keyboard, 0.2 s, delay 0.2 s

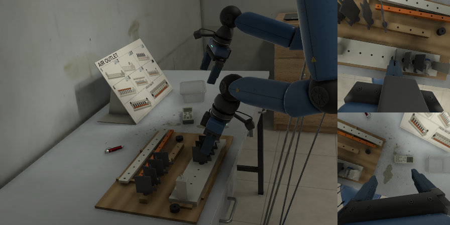R 101 428 1333, -39 91 15, -15 -23 96, 94. L 57 567 1016, -38 91 14, 35 0 94, 2. Base. Camera 645, -4 39 92, 99 10 0

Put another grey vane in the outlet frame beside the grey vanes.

L> q1 z15
